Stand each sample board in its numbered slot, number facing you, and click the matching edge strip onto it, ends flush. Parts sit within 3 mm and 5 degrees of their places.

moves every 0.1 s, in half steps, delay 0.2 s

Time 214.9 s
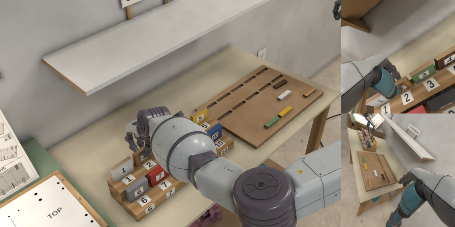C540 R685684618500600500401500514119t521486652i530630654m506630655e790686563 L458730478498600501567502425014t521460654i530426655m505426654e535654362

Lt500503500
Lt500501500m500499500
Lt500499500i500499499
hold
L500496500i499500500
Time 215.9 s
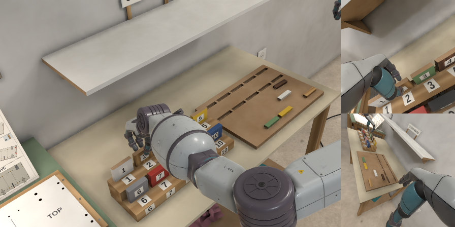C540 R685684618500600500401500514119t521486652i530630654m506630655e790686563 L458726478498600501566502425021t521462653i530421655m505422654e535653361

L503476502
L503486502
hold
hold
hold
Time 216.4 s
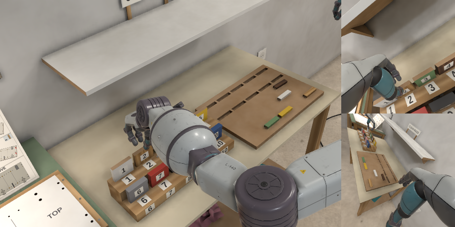C540 R685684618500600500401500514119t521486652i530630654m506630655e790686563 L459721478498600501567502425021t521462653i530421655m505422654e535652360

hold
Lt500505501i500493501m501504497
Lt499521503i497476503m501517483
Lt500537502i495463501m502522462
Lt500541498i493462497m502516451
Lt501531495i495473495m502507463
Lm501501483
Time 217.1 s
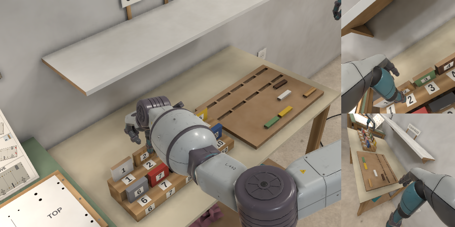C540 R685684618500600500401500514119t521486652i530630654m506630655e790686563 L459721478498600501567502425063t521498656i525384657m508445614e535652360

Lm500501493
Lm500499495
hold
Lt500497501i500501500
L507496504t500491502i500504501
